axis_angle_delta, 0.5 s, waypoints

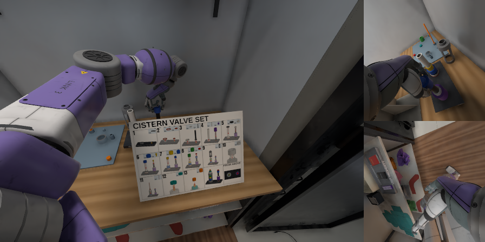R 140 -107 677, 11 99 -12, 17 -14 -97, 96, tips 15 -12 123, 21 106 124, 4 106 125, -13 107 122. L 512 453 1015, 1 0 -100, 77 -63 0, 33, tips 15 -23 125, 24 -70 125, 6 -70 125, -10 -41 66. Base. Head 35 37. Camera 154 50 1337, 65 45 -61, 57 -82 0

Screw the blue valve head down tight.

right position: 0.0 0.0 0.0; thumb: 0.0 0.0 0.0; index: 0.0 0.0 0.0; middle: 0.0 0.0 0.0; ring: 0.0 0.0 0.0
left position: 0.0 0.0 0.0; rotation: 0.00 0.00 -1.00 7.9; gripper: 1.4; thumb: 0.2 -2.2 -0.6; index: -0.1 1.0 -0.2; middle: -0.1 1.0 -0.3; ring: 0.0 0.0 -0.2
base: 0.0 0.0 0.0
